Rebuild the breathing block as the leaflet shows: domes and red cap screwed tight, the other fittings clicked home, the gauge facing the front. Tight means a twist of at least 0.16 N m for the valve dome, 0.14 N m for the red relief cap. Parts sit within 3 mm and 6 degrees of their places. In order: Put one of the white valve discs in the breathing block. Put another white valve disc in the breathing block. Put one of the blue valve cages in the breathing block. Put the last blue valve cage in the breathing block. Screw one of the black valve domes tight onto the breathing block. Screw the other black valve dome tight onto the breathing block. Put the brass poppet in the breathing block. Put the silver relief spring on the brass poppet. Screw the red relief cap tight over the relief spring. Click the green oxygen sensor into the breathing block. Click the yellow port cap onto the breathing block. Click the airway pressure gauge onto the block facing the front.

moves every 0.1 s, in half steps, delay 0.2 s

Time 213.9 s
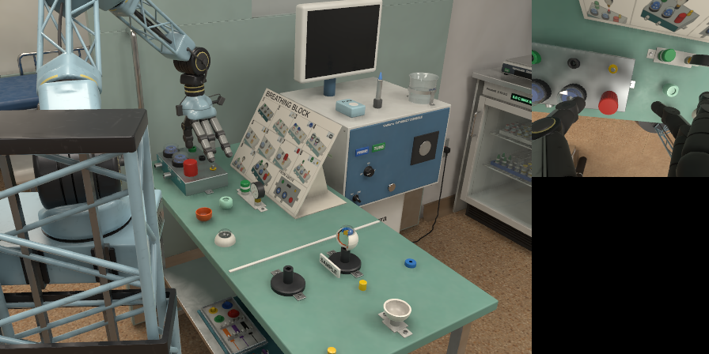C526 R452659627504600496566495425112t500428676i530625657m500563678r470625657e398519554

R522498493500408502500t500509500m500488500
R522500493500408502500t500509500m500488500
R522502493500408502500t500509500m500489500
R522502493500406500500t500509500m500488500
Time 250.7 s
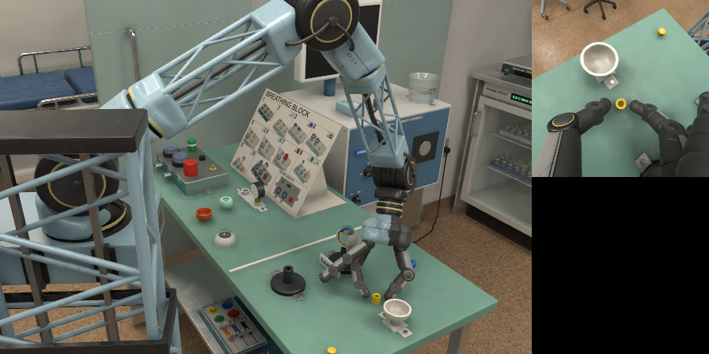C526 R569687490485584448402492515030t500472676i530625657m500526678r470625657e527532488

Rt500507500m500493500
Rt500510500m500490500
Rt500505500m500495500
Rt500505500m500495500
Rt500502499i500499501m500496499r500499500
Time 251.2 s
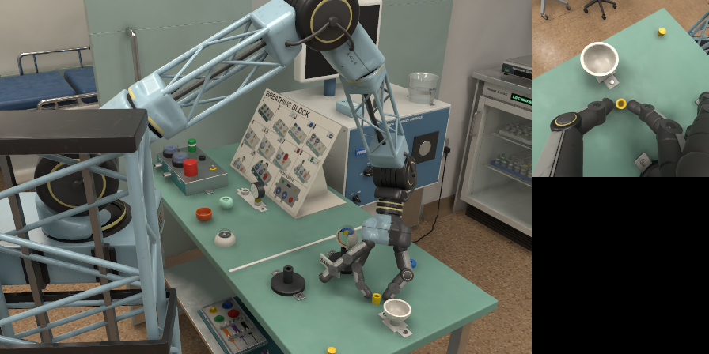C526 R569687490485584448402492515019t500478676i530625657m500520678r470625657e527532488

Rt500503499i500494505m500495498r500496503
Rt500504499i500493506m500494498r500495504
Ri500493506r500493506
Ri500493506r500493505
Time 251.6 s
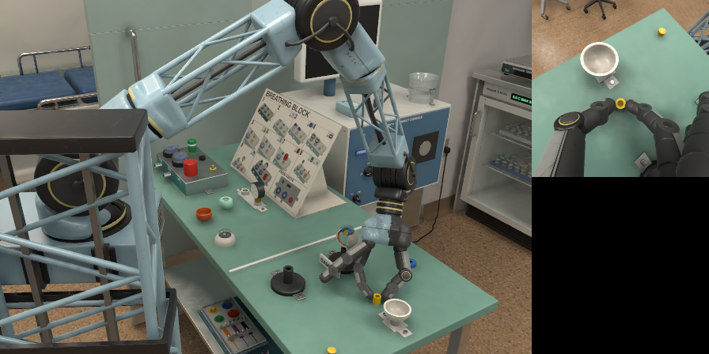C526 R569687490485584448402492515014t500480676i530623658m500518678r470623658e527532488

Rr500492506
Ri500497502r500494504
Ri500501499r500496503
hold
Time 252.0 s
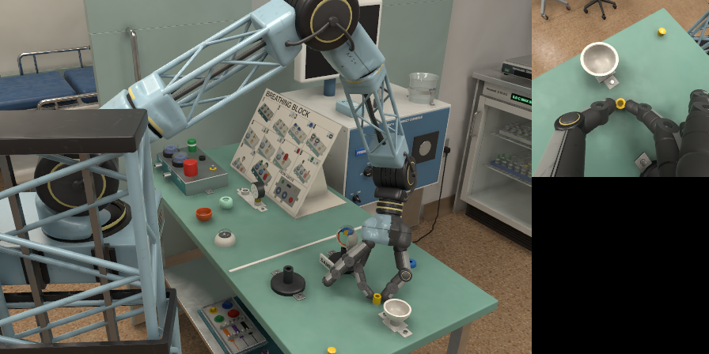C526 R569687490485584448402492515013t500481676i530615665m500517678r470615665e527532488

hold
R500488500
R496476500
R486460501504506500500
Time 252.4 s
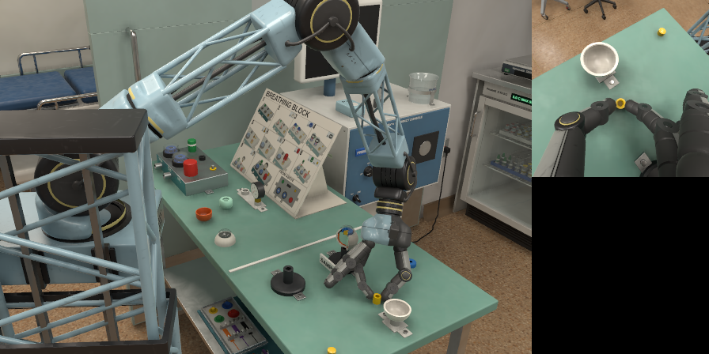C526 R569687490485584448402492515013t500481676i530613667m500517678r470611667e527532488

R472452504510516499500
R455446511520530497500t500504498r500499501
R439448521528544496500i500503498m500494498r500498501
R430458534537556492500t500505498i500502498r500497502
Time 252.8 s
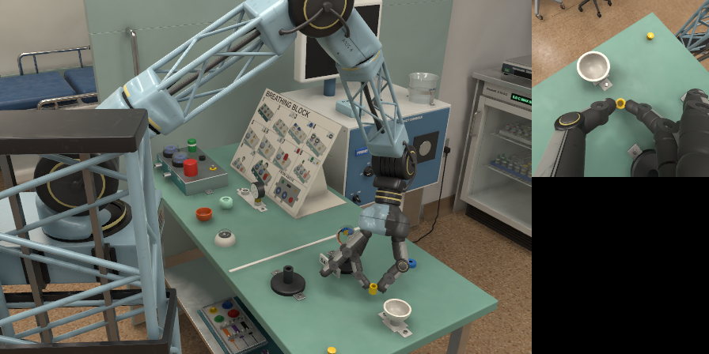C526 R565679491483587453403492522013t500481676i530613667m500517678r470611668e524526485

R429470548541564488500i500502499m500493498r500496502
R435484558543570482500t500504499r500497502
R440492563541572476500
R448500563536568472500
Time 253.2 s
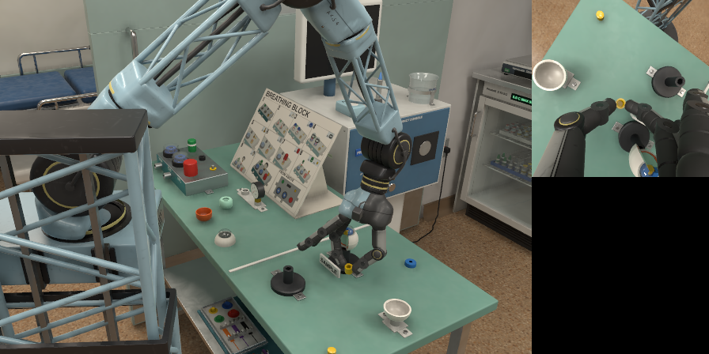C526 R551672499477596484417490555013t500481676i530613667m500517678r470607670e515512472

R453504559532564470500i500499501r500499501
R459506554526556471500
R463504544520550473500
R466504540515544475500i500500499m500494498
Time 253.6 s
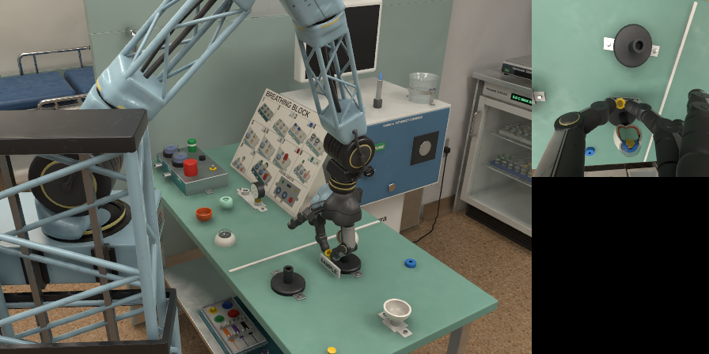C526 R542672512496599513447487584013t500481676i530614666m500517678r470606671e506502466

R468506538513540475500
R470506532509534476500
R474504531505532478500i500495503e471496578
R474504531505530478500i500493505e476502571
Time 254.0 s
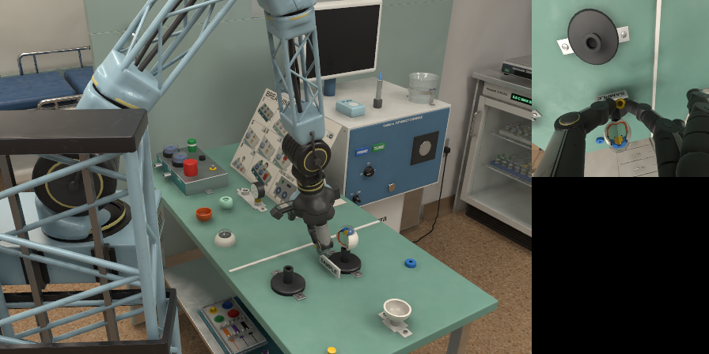C526 R536673520519596522472484595013t500481676i530613666m500517678r470606671e499497476

R474506527503530478500e484508565
R472508532503532478500e488516569
R470506538499536476500e492522576
R466508542498538474500e495532580
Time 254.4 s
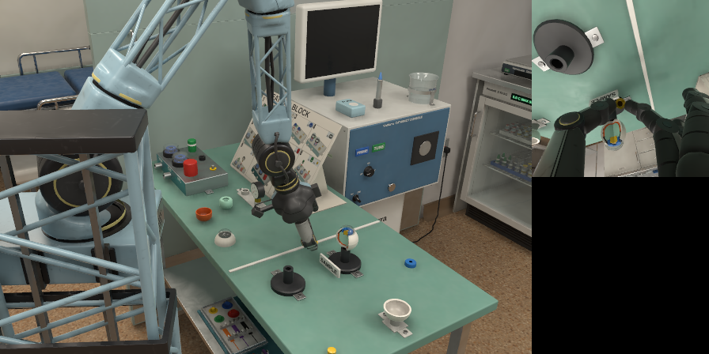C526 R531674525537591519491483598013t500481676i530607670m500517678r470606671e494497490

R464510542498538474500e503542580
R463512544496538474500e511554581
R463512548494540474500e515562585
R461512552492540473500e502568598
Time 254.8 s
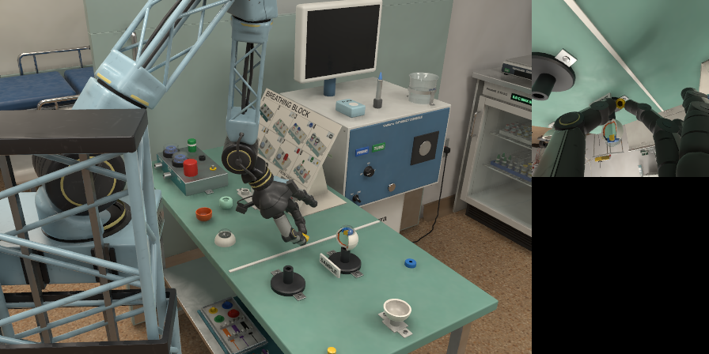C526 R525675533555583506514483598013t500481676i530606671m500517678r470606671e493503505

R457514560490540473500e481570615
R452516569488542473500e465578626
R450518571487538477500e459578616
R452520565491526483500e467566588
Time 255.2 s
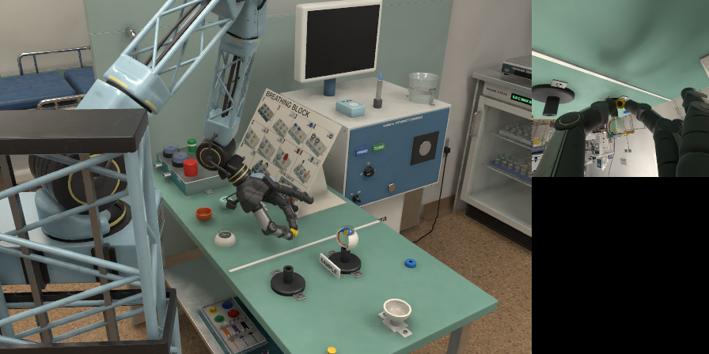C526 R517677542568572484538484591013t500481676i530606671m500517678r470606671e494515523

R463516550495514490500
R474512535
R485508523
R493504512
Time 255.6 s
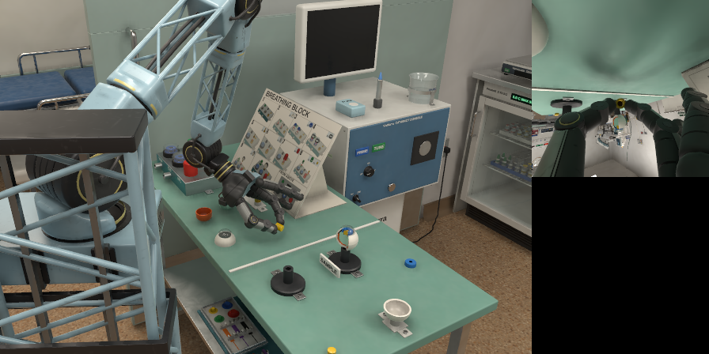C526 R509680553571563469551484584013t500481676i530606671m500517678r470606671e487528541

hold
hold
hold
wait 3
R500504500
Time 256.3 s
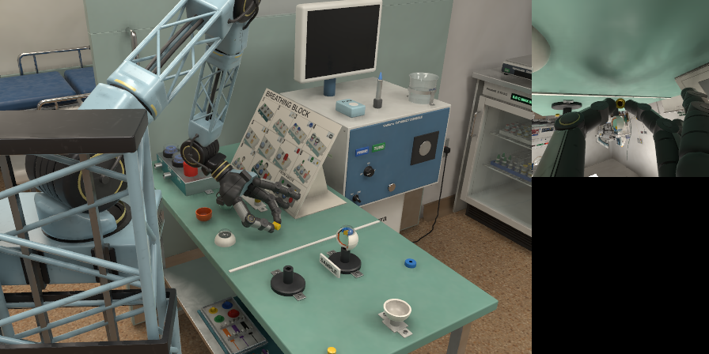C526 R507681556571563469551484584013t500481676i530606671m500517678r470606671e486530544

R500510502
R500516502
R502518502
R502518500
R500518500
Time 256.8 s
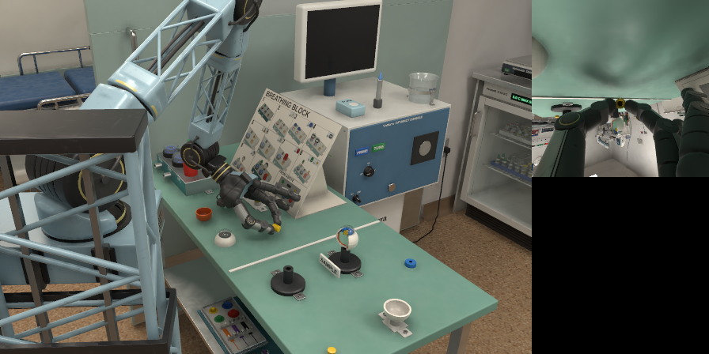C526 R507683556571563469551484584013t500481676i530606671m500517678r470606671e486531545

R500514500
R500510500
R500506500
R500506498
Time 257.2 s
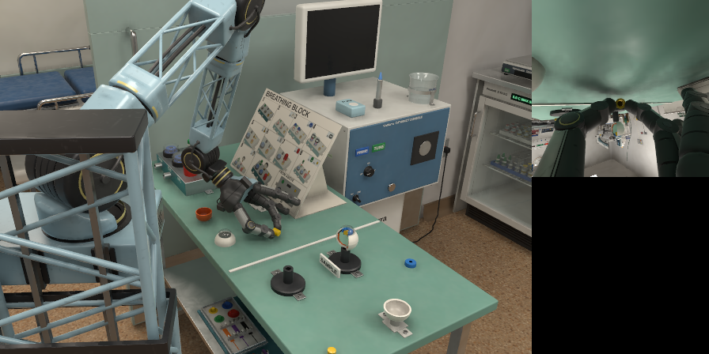C526 R508686556571563469551484584013t500481676i530606671m500517678r470606671e486534547

hold
R500502500
hold
hold
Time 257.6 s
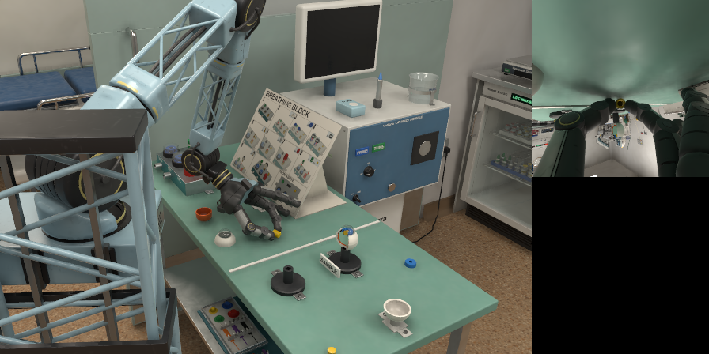C526 R508687556571563469551484584013t500481676i530606671m500517678r470606671e487536547

hold
Rt500503499m500495499
Rt500501500m500498500
R500498500t500499500m500501500
hold
